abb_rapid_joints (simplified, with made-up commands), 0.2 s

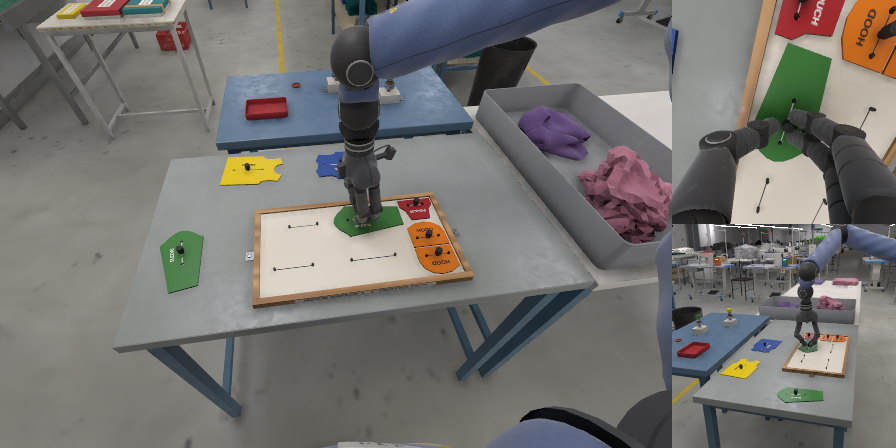R joints 112 32 -119 118 -70 10 -21, 652 -153 40, -4 -6 -100, -97 -23 6, 10, tips 0 -18 177, 15 15 178, -15 15 178. Torso joints 613. Base. Camera 134 -16 605, 65 -9 -76, -15 -99 0
MoveAbsJ [111.8,31.8,-119.5,117.7,-70.2,10.2,-20.9], v10, fine, tool0;
g_MoveTo 10.3;
Set_thumb [0.0,-17.5,176.8];
Set_index [15.2,15.3,178.0];
Set_middle [-15.2,15.2,178.1];
Set_torso [612.6];
Set_base [0.0,0.0,0.0];

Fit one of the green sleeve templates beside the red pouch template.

g_MoveTo 15.5;
Set_thumb [0.0,-18.4,176.8];
Set_index [15.2,19.1,178.3];
Set_middle [-15.2,19.1,178.3];
Set_base [0.0,-0.1,0.0];
